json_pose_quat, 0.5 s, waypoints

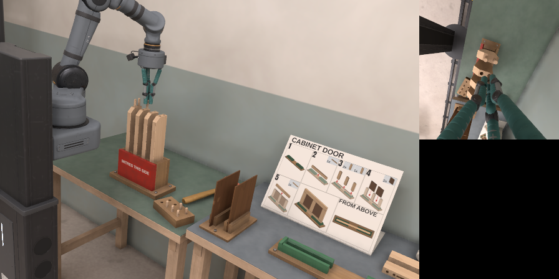R 446 16 1074, -1 0 -100, 48 87 0, 8. Base. Camera -655 -1073 1503, 77 54 -34, 60 -79 12
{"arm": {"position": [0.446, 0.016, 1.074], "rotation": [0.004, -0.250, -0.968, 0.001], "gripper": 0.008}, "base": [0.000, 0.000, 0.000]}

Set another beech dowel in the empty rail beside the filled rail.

{"arm": {"position": [0.446, 0.017, 1.065], "rotation": [0.003, -0.250, -0.968, 0.001], "gripper": 0.000}}
